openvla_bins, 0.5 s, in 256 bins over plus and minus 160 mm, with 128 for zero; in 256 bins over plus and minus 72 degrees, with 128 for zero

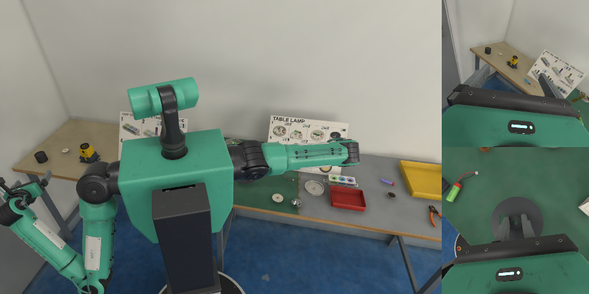R 131 141 1503, -33 40 85, 76 -42 50, 27. L -734 124 1097, -24 -42 87, 94 -33 9, 110. Base. Camera 1945, -2 -78 -62

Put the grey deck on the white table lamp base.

118 64 187 128 112 115 0 128 128 128 128 128 128 255 128 128 128
